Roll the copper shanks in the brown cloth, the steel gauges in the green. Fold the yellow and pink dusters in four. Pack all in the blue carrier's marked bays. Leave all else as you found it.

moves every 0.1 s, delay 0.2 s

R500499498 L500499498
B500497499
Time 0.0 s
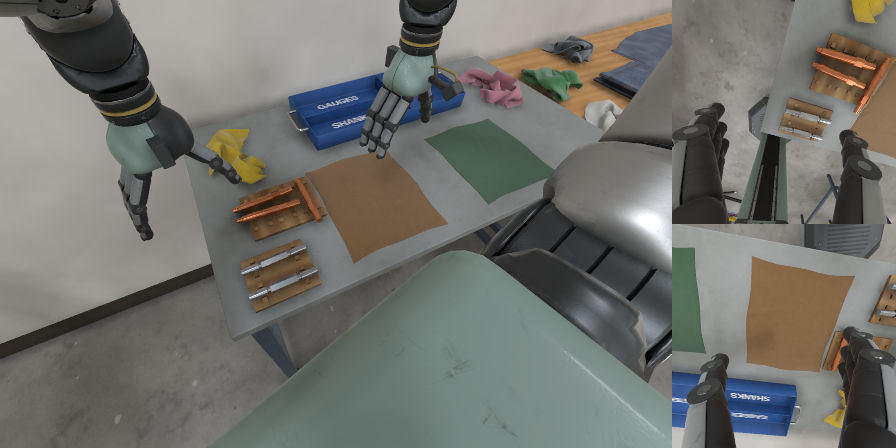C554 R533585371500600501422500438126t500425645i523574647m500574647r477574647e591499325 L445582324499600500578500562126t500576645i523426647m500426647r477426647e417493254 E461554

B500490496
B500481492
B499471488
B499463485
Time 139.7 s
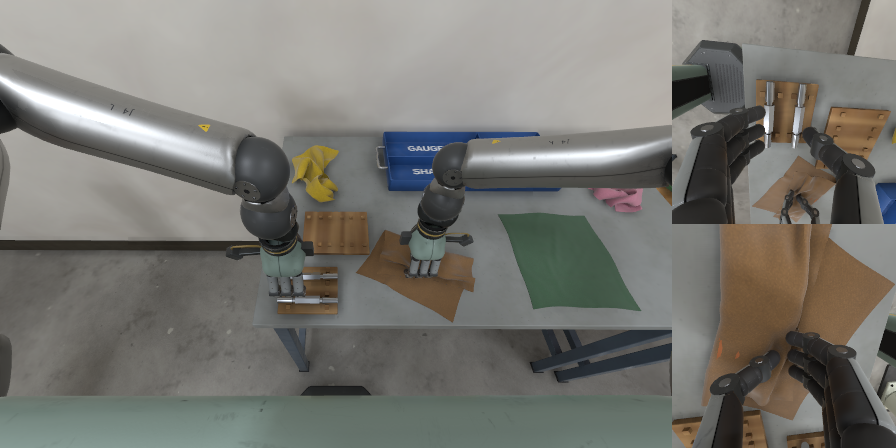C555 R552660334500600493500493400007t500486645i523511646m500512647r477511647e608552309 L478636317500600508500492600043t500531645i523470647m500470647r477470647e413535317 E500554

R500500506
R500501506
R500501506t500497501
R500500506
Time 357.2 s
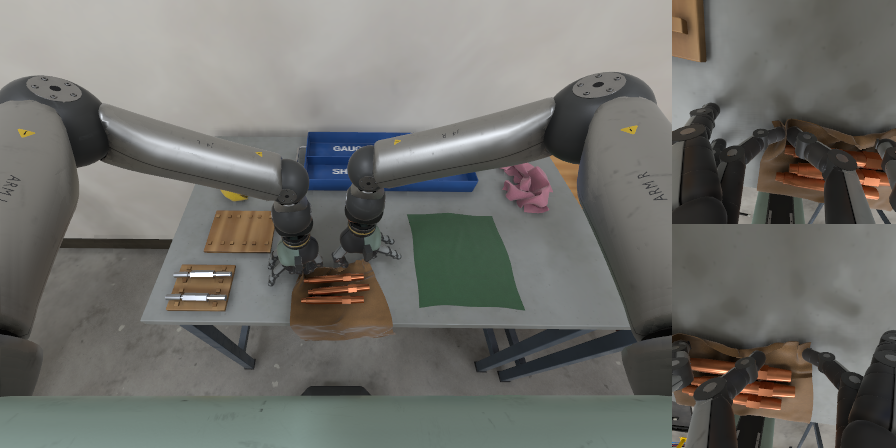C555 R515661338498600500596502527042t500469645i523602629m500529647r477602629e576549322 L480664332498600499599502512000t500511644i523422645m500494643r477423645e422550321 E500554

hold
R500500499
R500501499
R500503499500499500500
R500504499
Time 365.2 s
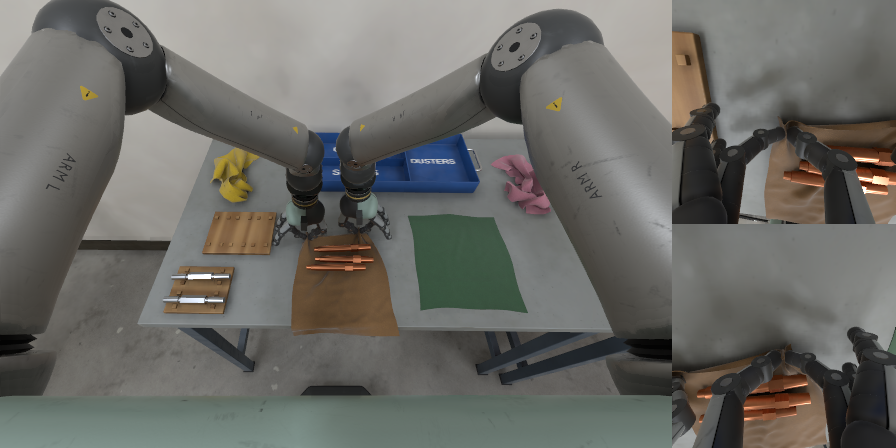C554 R518660362507600500600493499001t500489644i523578645m500507644r477578645e552536324 L482659357493600500600507499000t500511644i523422645m500494644r477423645e447533324 E500554

B511500500
hold
hold
hold
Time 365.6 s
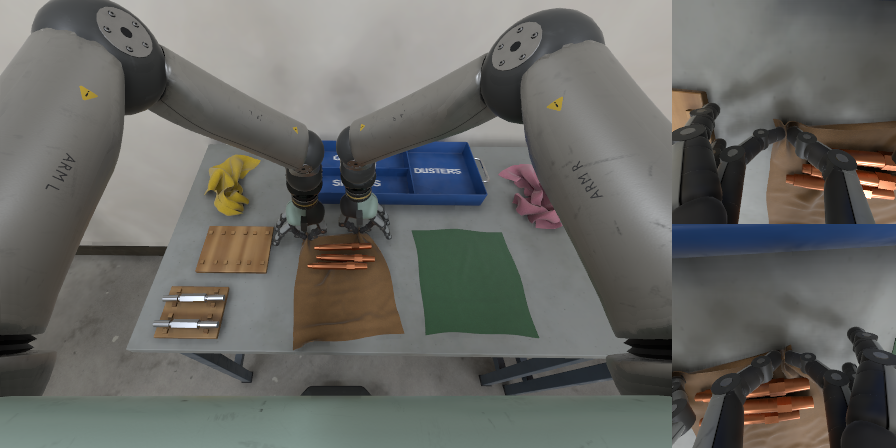C555 R518661360507600499600493499001t500489644i523578645m500507644r477578645e552535318 L482660354493600499600507499000t500511644i523422645m500494644r477423645e447532318 E500554

hold
hold
hold
hold
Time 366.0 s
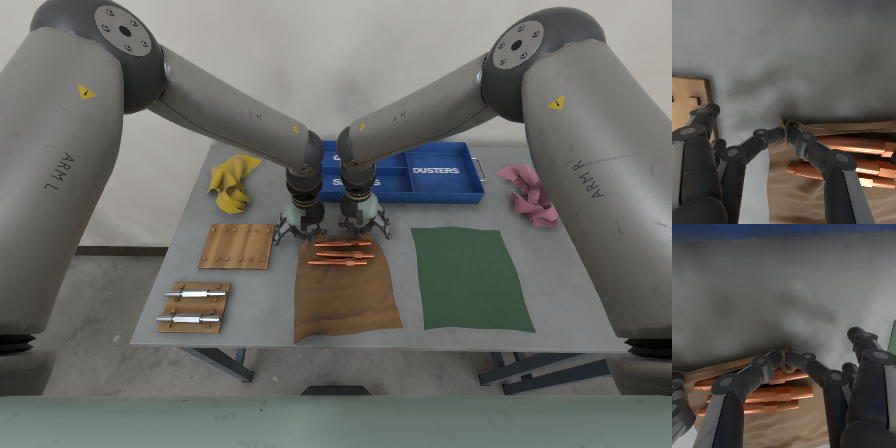C555 R518660362507600500600493499001t500489644i523578645m500507644r477578645e552535323 L482659356493600500600507499000t500511644i523422645m500494644r477423645e447533323 E500554

hold
hold
L500499499
hold
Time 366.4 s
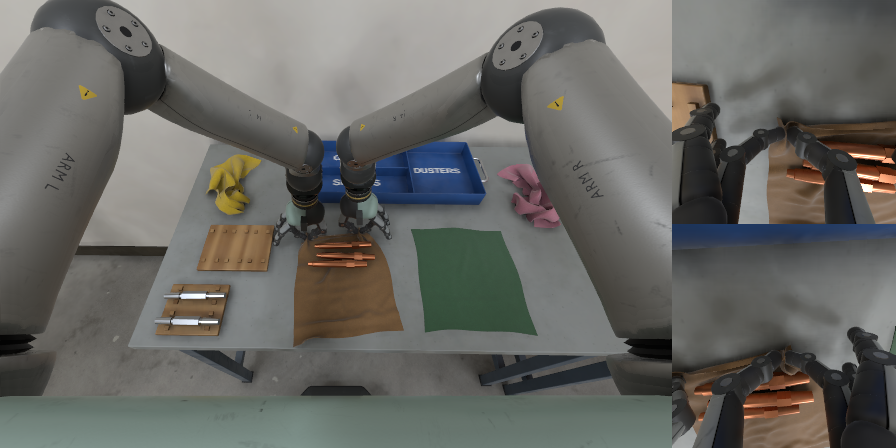C555 R518660361507600500600493499001t500489644i523578645m500507644r477578645e552535321 L482660355493600500600507499000t500511644i523422645m500494644r477423645e447532321 E500554

hold
hold
hold
R500497503500500505500e514505502 L500497505501500495500e487507502
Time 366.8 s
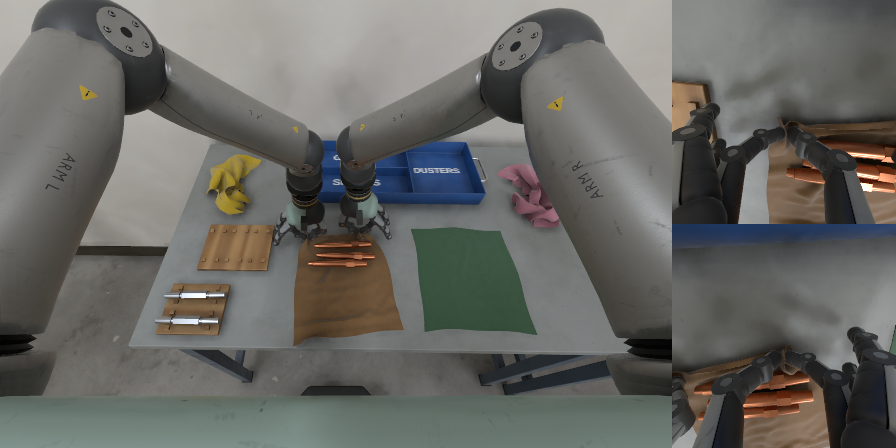C555 R518660361507600500600493499001t500489644i523578645m500507644r477578645e552535321 L482660356493600500600507499000t500511644i523422645m500494644r477423645e447532321 E500554

R501495508501500509500e527508503 L499497513501500492500e474510502
R501497512501500507500e520512503 L499498517500500494500e482515502
R501499514e507515502 L501499519e496518503
R501499516e499516502 L502499520e502516502
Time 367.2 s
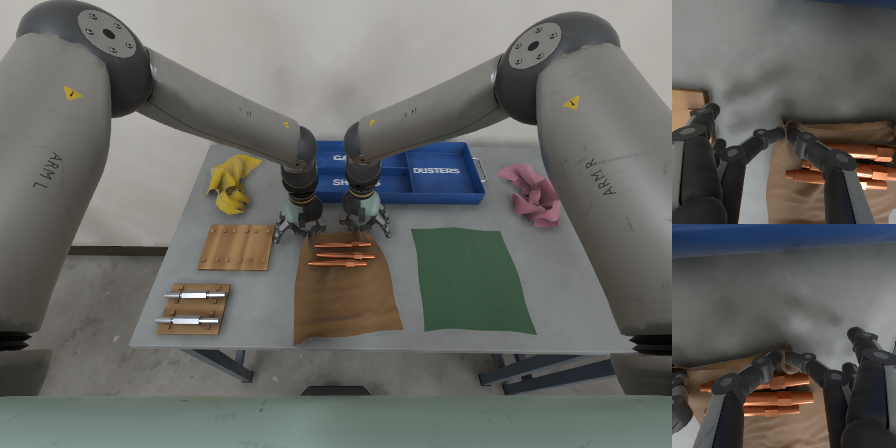C555 R518659363500600500600500499000t500489644i523578645m500507644r477578645e558536322 L482659359499600501600501499000t500511644i523422645m500494644r477423645e441534322 E500554

R501498517500500500500e496517502 L501499520e505518502
R501499516e495517501 L502499518e505518503
R501499515e493516501 L501499516e507516502
R500499510e493514501 L501500511e507513501
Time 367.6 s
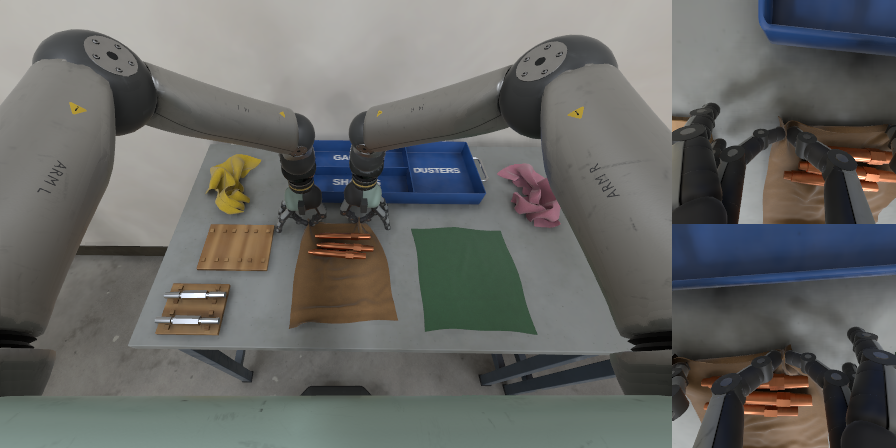C555 R518659370498600500600502499000t500489644i523578645m500507644r477578645e560542322 L482659367501600500600499499000t500511644i523422645m500494644r477423645e440541322 E500554

R500499506e494510500 L501499507e505510502
Re496507500
R500498500 L500499500
hold
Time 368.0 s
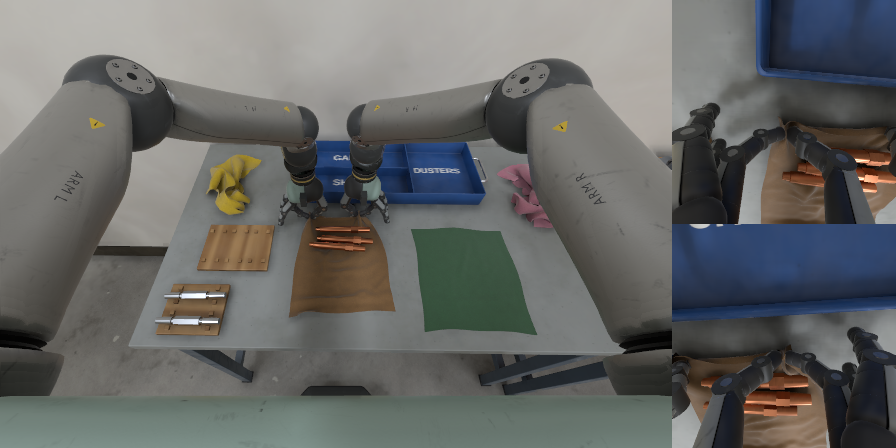C555 R519659375498600500600502499000t500489644i523578645m500507644r477578645e558547323 L483659373501600500600499499000t500511644i523422645m500494644r477423645e442546323 E500554

hold
hold
R501496496 L500495497
R501491494 L500491495
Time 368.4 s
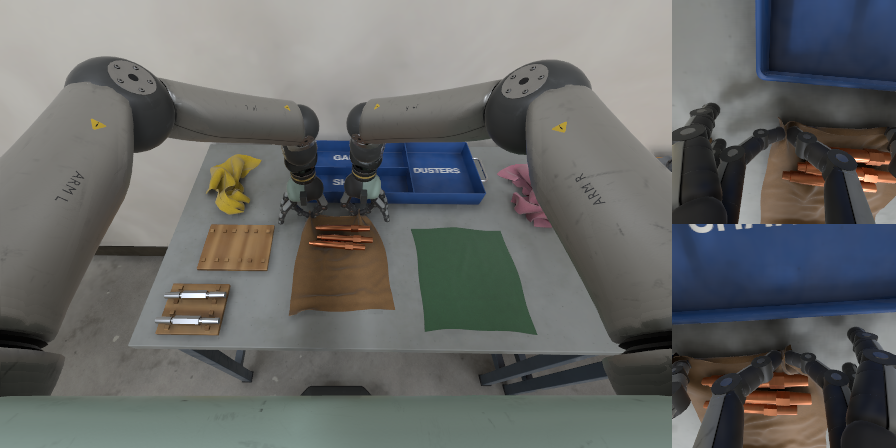C555 R518659376498600500600502499000t500489644i523578645m500507644r477578645e558547323 L483659374501600500600499499000t500511644i523422645m500494644r477423645e442546323 E500554

R501488492e507499500 L500488494500500499500e493499499
R501488490e508500500 L500488493e491501499
R501490488 L500490491
R501492487 L500492489
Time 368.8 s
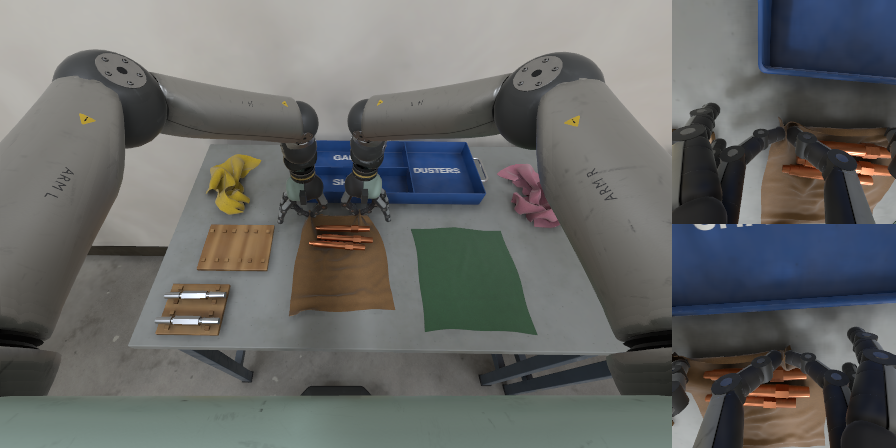C555 R519656374498600500600502499001t500489644i523578645m500507644r477578645e561545323 L483656372502600500600498499000t500511644i523422645m500494644r477423645e440544323 E500554

R501494487 L501494487
R501495486 L500495486
R500497486 L500497486
R500498486 L500498486
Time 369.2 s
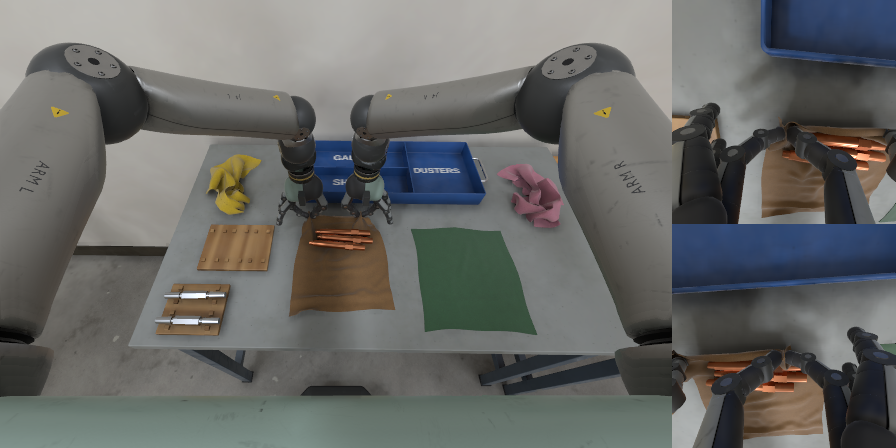C555 R519653369498600500600502499000t500489644i523578645m500507644r477578645e566542322 L483653368502600500600498499000t500511644i523422645m500494644r477423645e435542322 E500554

R500499486 L500499486
R501500486 L500499486
R501500486 L500500486
R501500486 L500500487
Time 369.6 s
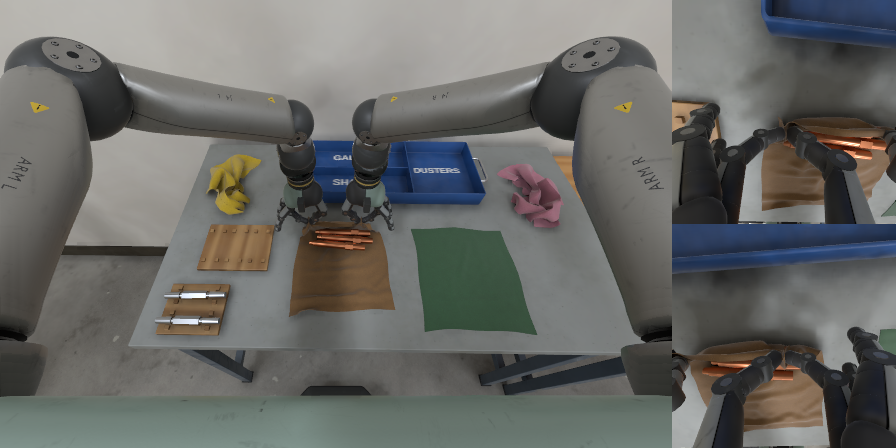C555 R519652364498600500600502499000t500489644i523578645m500507644r477578645e569541322 L483652363502600500600498499000t500511644i523422645m500494644r477423645e432541322 E500554

R500501486 L500501486
R500501486 L500501486t500487494
R500500485 L500501486
R501500485 L500500486
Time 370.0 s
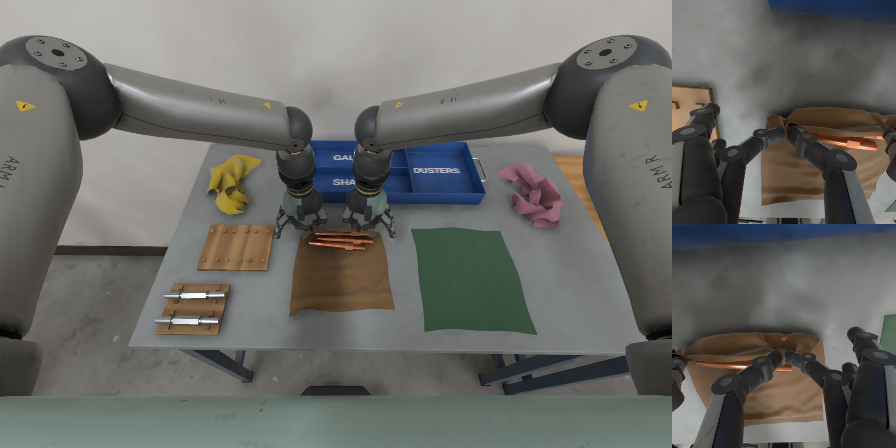C555 R519653358498600500600502499000t500489644i523578645m500507644r477578645e572541322 L483653357502600500600498499000t500511644i523422645m500494644r477423645e429541321 E500554

R501501484 L500501485
R500502483 L500501483
R500502483 L500502483
R501502483 L500502483
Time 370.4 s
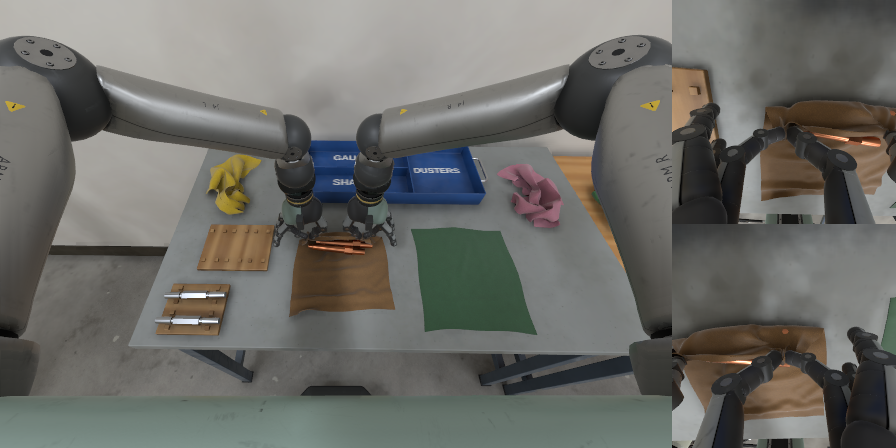C555 R519654352498600500600502499000t500489644i523578645m500507644r477578645e575541321 L483653351502600500600498499000t500511644i523422645m500494644r477423645e427541321 E500554

R501502484 L500502484
R500501486 L500501486
R500500489 L500500490
R501500493 L500500493
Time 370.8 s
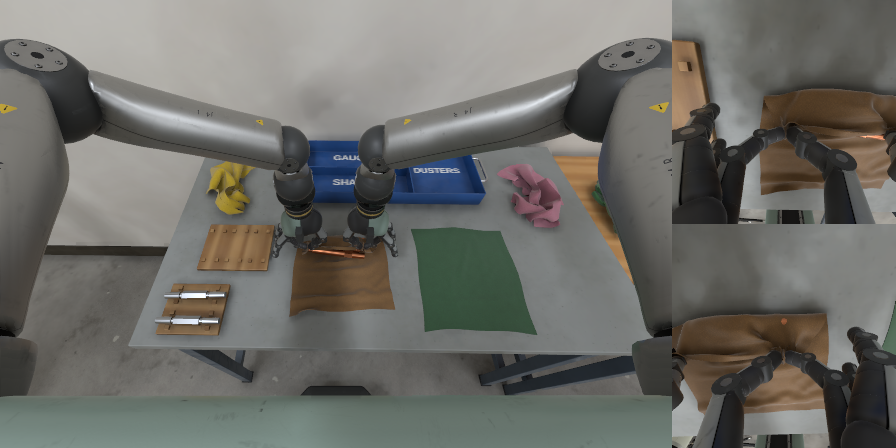C555 R519655345498600500600502499000t500489644i523578645m500507644r477578645e577541321 L483655345502600500600498499000t500511644i523422645m500494644r477423645e425541321 E500554

R501500496
R500500498
hold
hold
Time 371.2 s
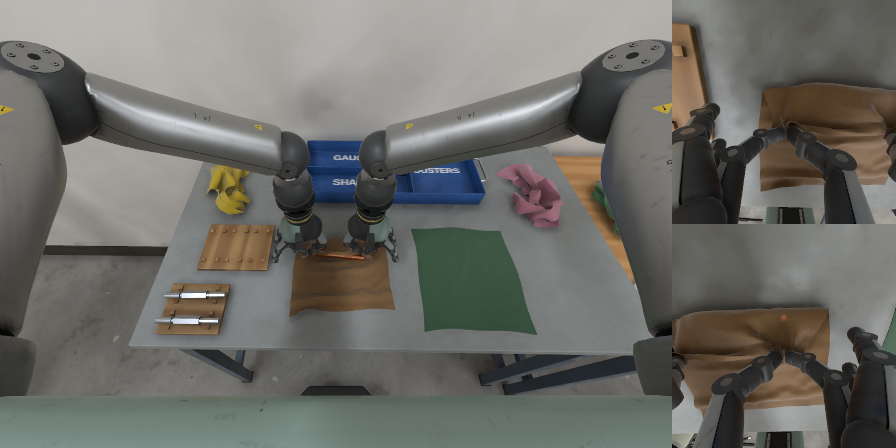C555 R519655342498600500600502499000t500489644i523578645m500507644r477578645e578541321 L483655342502600500600498499000t500511644i523422645m500494644r477423645e424541321 E500554

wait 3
R500500497 L500500497
R500500494 L501500494
R500500490 L500501490
R500501488500500499500 L500501488500500501500
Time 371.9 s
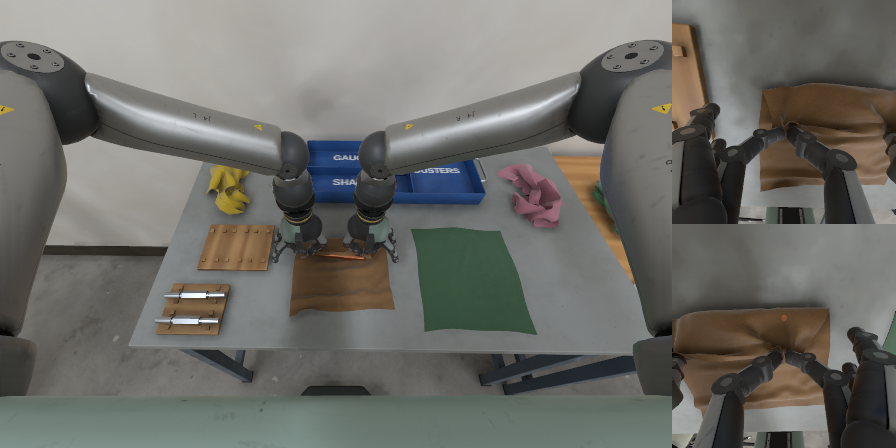C555 R519655342498600500600502499000t500489644i523578645m500507644r477578645e578541321 L483655341502600500600498499000t500511644i523422645m500494644r477423645e424541321 E500554

R500501486 L500501487
R500501486 L500501486
R500502486 L500502486
R500502486 L500502487
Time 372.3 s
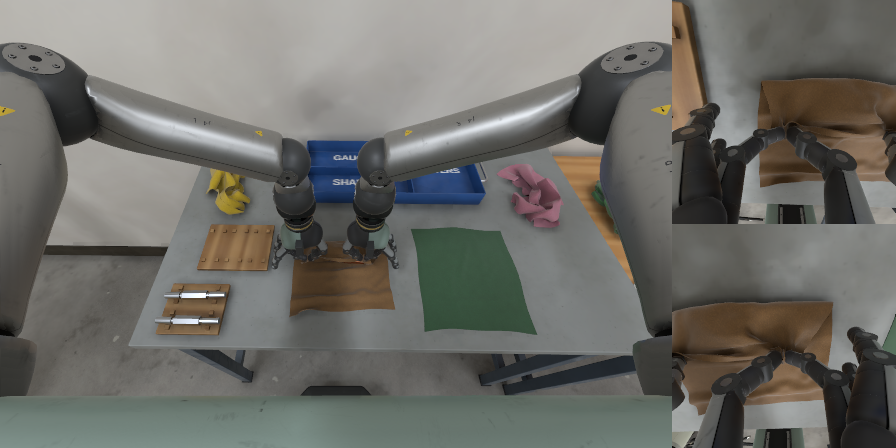C555 R519656337499600500600501499000t500489644i523578645m500507644r477578645e578542321 L483656337501600500600499499000t500511644i523422645m500494644r477423645e424542321 E500554

R501501486 L500501487
R501501486 L500501487
R500502488 L500502489
R500503492 L500503493
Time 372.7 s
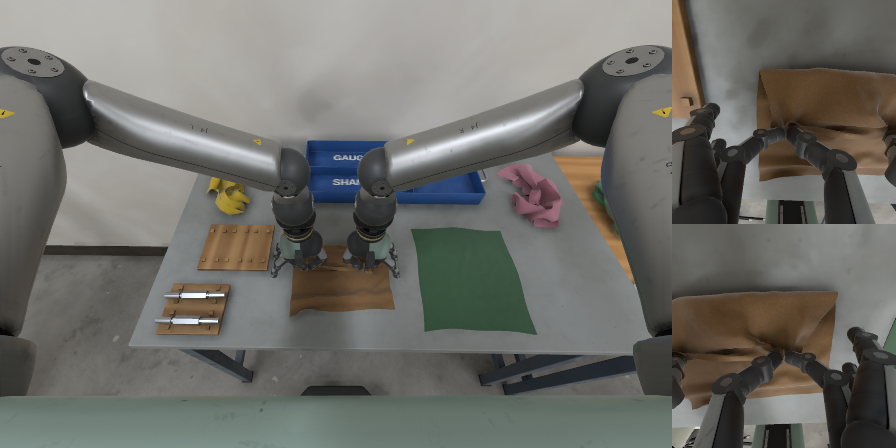C555 R519657332499600500600501499000t500489644i523578645m500507644r477578645e579543321 L484657332501600500600499499000t500511644i523422645m500494644r477423645e423543321 E500554

R500506496 L500506497
R500508499 L500508500
R500506500
hold
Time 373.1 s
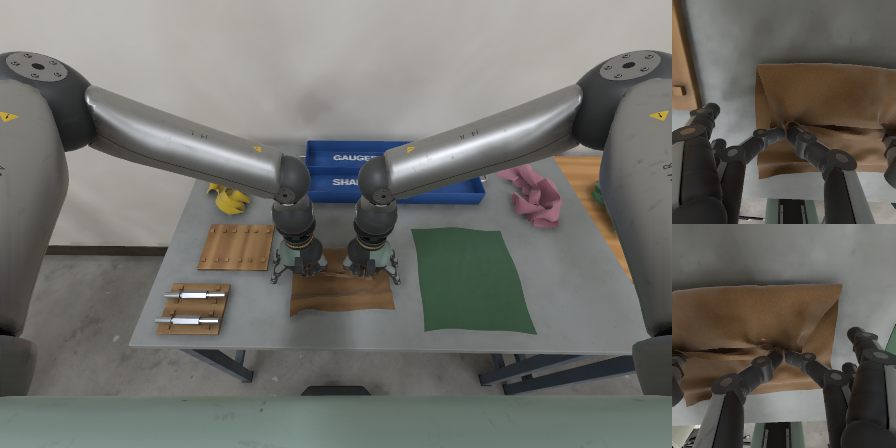C555 R519659329499600500600501499000t500489644i523578645m500507644r477578645e579544321 L484659329501600500600499499000t500511644i523422645m500494644r477423645e423544321 E500554

hold
hold
hold
hold
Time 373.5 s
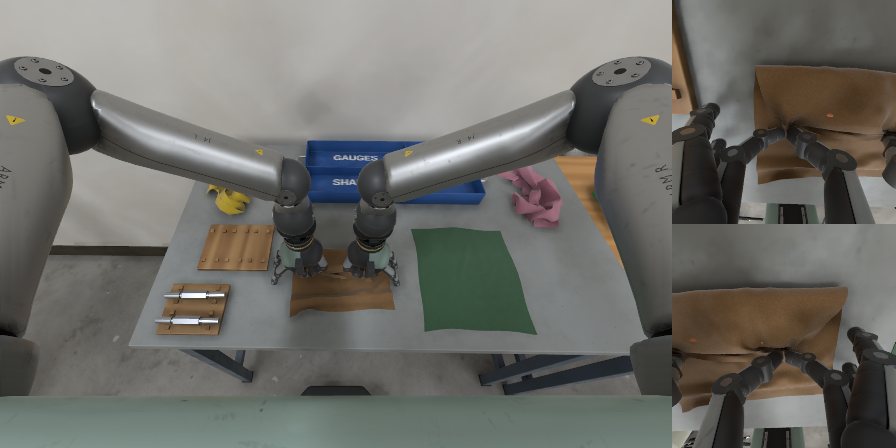C555 R519661329499600500600501499000t500489644i523578645m500507644r477578645e579545321 L484660329501600500600499499000t500511644i523422645m500494644r477423645e423545321 E500554

L499501500
R501501500 L499502501
R501502500499500501500 L500502502500499500500
R500502501 L500502502
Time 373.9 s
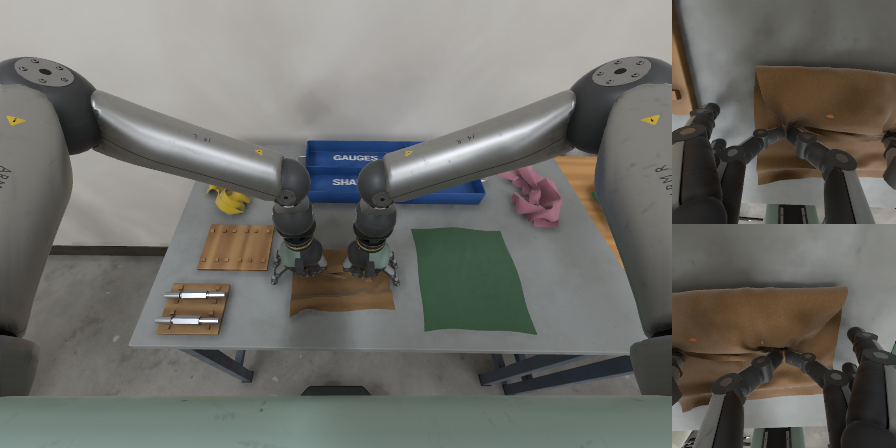C555 R519660329499600500600501499000t500489644i523578645m500507644r477578645e579545321 L483660330501600500600499499000t500511644i523422645m500494644r477423645e423545321 E500554

R500501501 L500501501
R500501500 L499501501
R500501500 L499500501
L500500501
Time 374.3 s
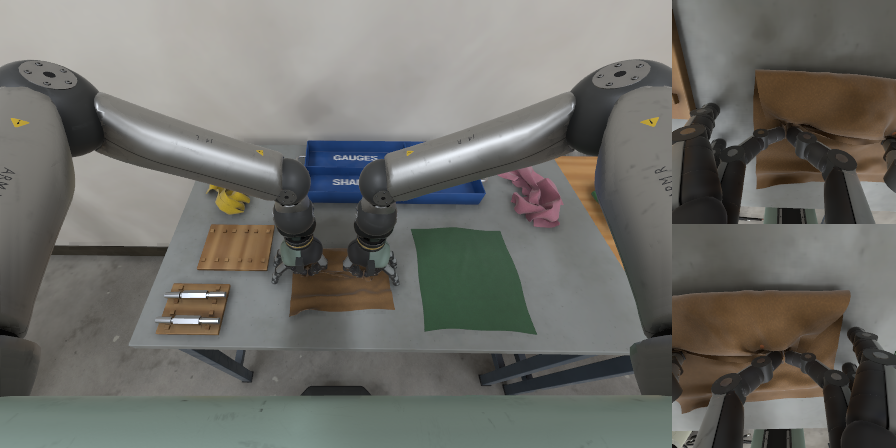C555 R519661330498600499600502499000t500489644i523578645m500507644r477578645e579546321 L483661331502600500600498500000t500511644i523422645m500494644r477423645e423546321 E500554

L500500501
hold
R501500500
hold
R500499499
hold
